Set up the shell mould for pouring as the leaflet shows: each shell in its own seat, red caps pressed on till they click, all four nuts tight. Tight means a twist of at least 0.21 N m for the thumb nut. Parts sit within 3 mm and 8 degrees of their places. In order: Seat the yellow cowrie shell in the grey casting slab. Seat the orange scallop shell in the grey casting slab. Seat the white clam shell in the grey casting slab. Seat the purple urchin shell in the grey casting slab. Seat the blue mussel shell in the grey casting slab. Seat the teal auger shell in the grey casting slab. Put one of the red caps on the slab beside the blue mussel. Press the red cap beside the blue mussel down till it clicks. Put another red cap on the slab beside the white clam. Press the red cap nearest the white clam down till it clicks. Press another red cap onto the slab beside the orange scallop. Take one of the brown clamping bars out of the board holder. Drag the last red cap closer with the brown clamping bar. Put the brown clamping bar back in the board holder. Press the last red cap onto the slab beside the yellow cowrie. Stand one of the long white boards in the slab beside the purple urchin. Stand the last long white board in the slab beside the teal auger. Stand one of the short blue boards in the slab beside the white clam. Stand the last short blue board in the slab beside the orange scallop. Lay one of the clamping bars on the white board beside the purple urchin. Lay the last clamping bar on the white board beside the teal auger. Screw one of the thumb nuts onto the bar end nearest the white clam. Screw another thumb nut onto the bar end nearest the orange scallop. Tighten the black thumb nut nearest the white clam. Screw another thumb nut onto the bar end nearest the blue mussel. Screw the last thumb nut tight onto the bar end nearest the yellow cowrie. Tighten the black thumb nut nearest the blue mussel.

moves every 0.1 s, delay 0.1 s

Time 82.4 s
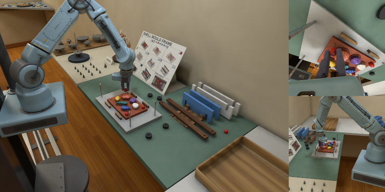C533 R474652492500600498599499484017e422540507

R502511501
R501509500501500500500e505507503
R500507500e504505503
R500507500e504504501
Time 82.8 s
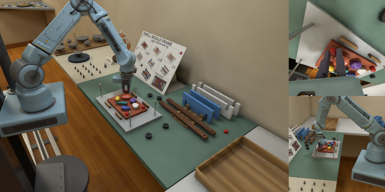C533 R475656492501600499599499484017e424542508

hold
hold
R500501500
hold
R500500500
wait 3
